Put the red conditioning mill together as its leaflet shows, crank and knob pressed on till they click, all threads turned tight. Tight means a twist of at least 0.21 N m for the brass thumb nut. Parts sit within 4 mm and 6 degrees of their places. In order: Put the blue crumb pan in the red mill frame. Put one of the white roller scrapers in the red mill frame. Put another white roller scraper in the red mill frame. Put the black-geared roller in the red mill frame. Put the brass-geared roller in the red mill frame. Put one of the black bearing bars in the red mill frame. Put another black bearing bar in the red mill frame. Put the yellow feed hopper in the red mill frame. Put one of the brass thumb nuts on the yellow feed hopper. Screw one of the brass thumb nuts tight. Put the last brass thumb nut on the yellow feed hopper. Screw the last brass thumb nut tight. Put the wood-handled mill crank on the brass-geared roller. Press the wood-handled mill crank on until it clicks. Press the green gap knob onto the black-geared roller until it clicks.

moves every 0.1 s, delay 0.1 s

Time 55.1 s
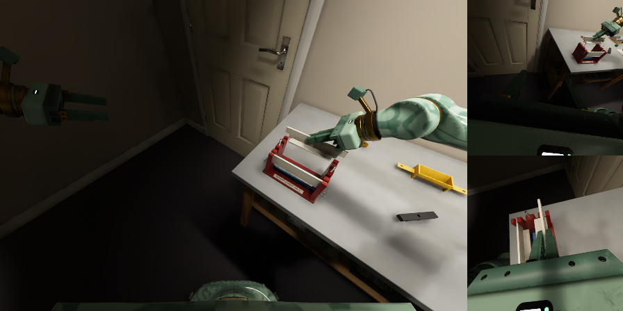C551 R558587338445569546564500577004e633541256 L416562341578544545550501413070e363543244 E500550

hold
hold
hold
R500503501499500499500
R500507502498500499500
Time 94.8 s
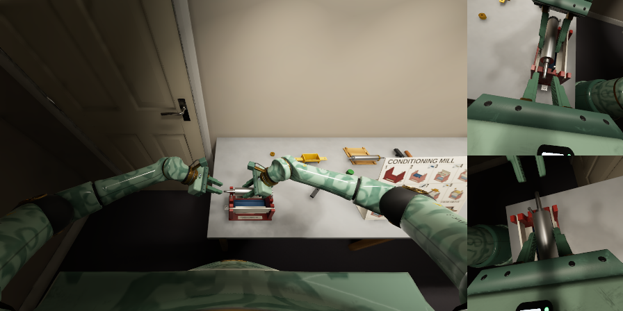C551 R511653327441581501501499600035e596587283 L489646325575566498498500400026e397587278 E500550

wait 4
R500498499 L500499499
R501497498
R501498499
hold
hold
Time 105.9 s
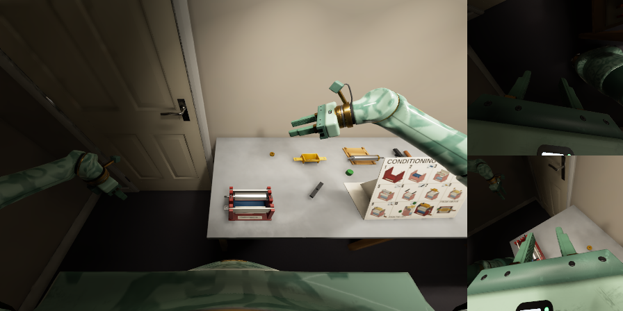C550 R548586351424556531537499593043e626562271 L381656325500600500586500448057e372564263 E500550

B510471475
B513461467
B515453459
B516446453
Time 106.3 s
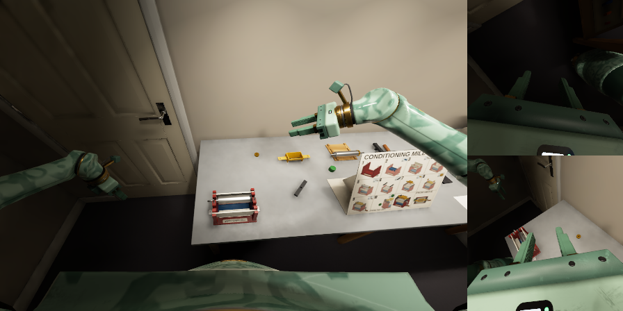C551 R548586351423556531537499593043e625562270 L381656325500600500585500448057e372564262 E500550

B518440449
B519436446
B520434444
B520433444
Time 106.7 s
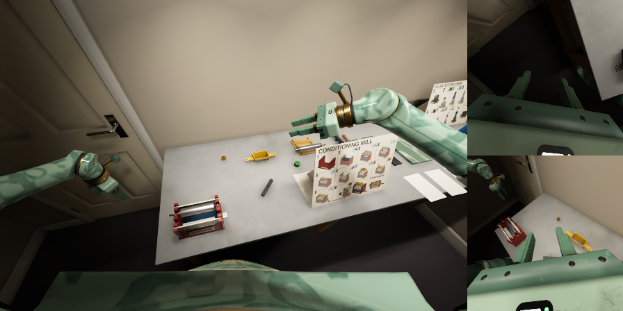C551 R548586351423556531537500593043e624562270 L381656325500600500585500448057e371564262 E500550

B520434445
B519438447
B517443451
B515449457
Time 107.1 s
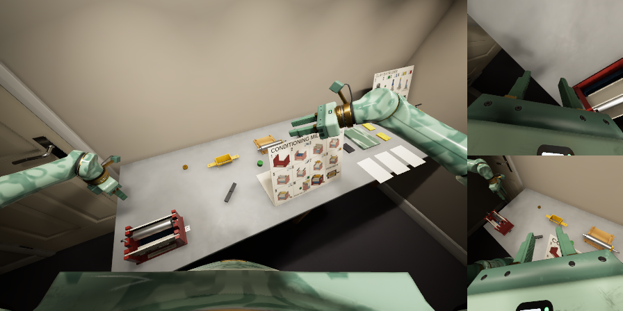C551 R548586351423556531537500593043e624562270 L380656324500600500585500448057e371564262 E500550

B514457463
B511466471
R498499499500500500500 B508476479
B505487488
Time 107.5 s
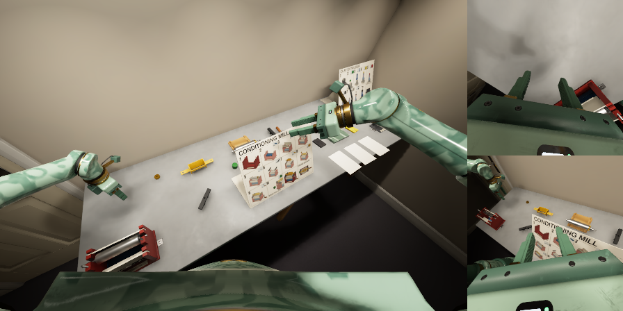C551 R547586351423556531537500593043e623562270 L380656324500600500586500448057e370564262 E500550

B502495495
B502497498
B505496495
B508493492
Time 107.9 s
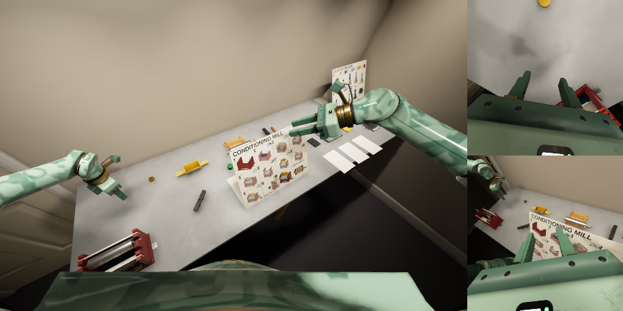C550 R548586351423556531537499593043e625562271 L381656325500600500586500448057e372564263 E500550

B511490489
B514487486
B517485482
B519483480
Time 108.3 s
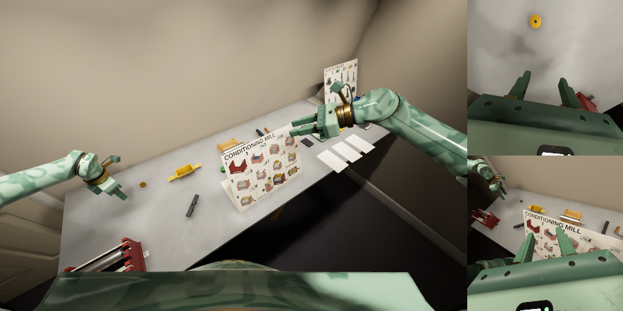C550 R548586351423556531537500593043e625562270 L381656325500600500585500448057e371564263 E500550

B522481477
B524479475
B525476473
B527475471
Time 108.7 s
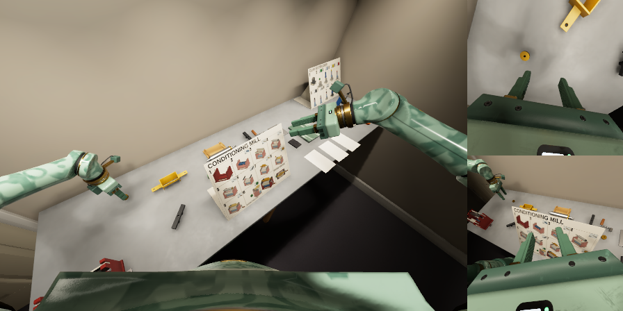C551 R548586351423556531537500593043e625562270 L381656325500600500585500448057e372564262 E500550

B528474470
B530472469
B531471468
B531471467
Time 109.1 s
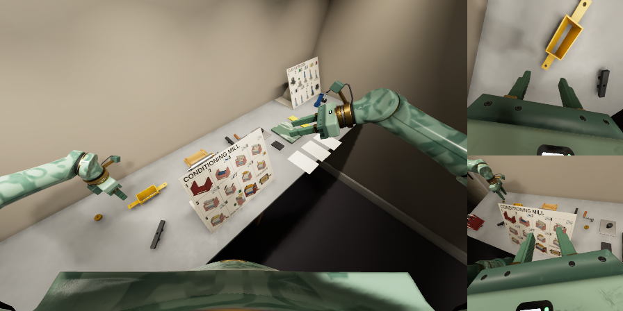C550 R548586351423556531537500593043e625562270 L381656325500600500585500448057e371564262 E500550

B530471467
B530472467
B531472468
B530472468
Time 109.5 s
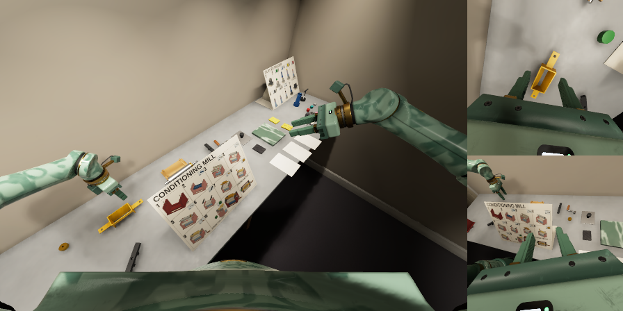C550 R548586351423556531537500593043e625562270 L381656325500600500585500448057e371564263 E500550

B529473469
B528474471
B526476473
B524478474
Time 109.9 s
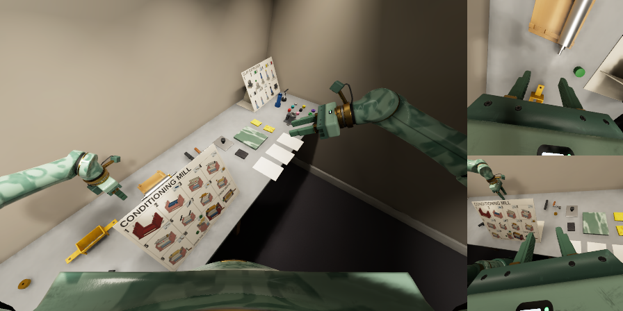C551 R548586351423556531537500593043e624562270 L380656325500600500585500448057e371564262 E500550

B522480476
B520481479
B518483481
B516486484
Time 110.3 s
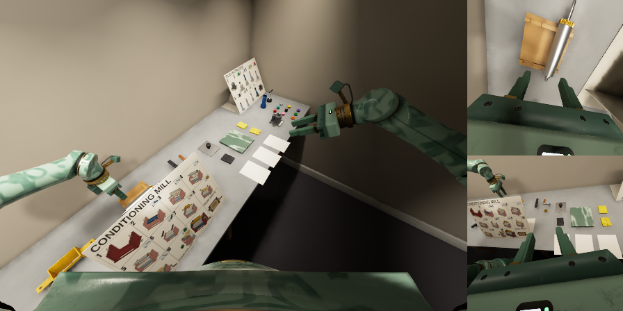C551 R548586351423556531537500593043e624562270 L380656325500600500585500448057e371564262 E500550

B513489487
B509492490
B506494493
B504497496
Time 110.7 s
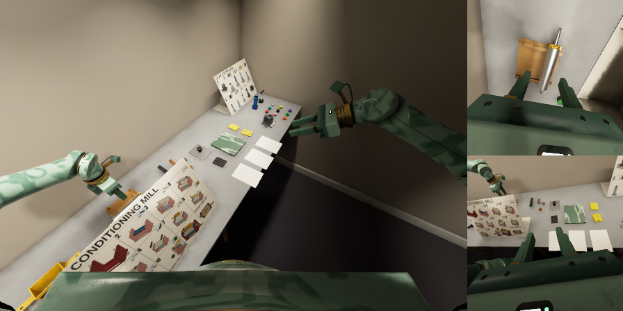C551 R548586351423556531537500593043e624562270 L381656325500600500585500448057e371564262 E500550

hold
hold
hold
hold
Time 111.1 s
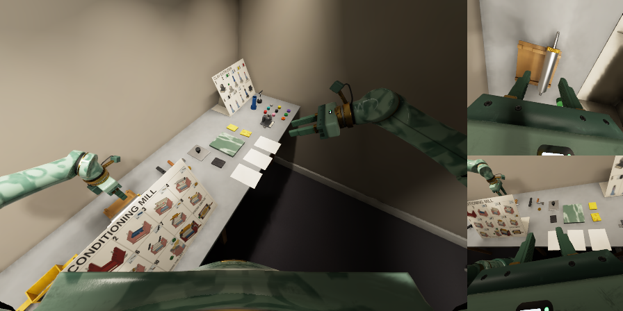C551 R548586351423556531537500593043e625562270 L381656325500600500585500448057e371564262 E500550

hold
hold
hold
hold
hold
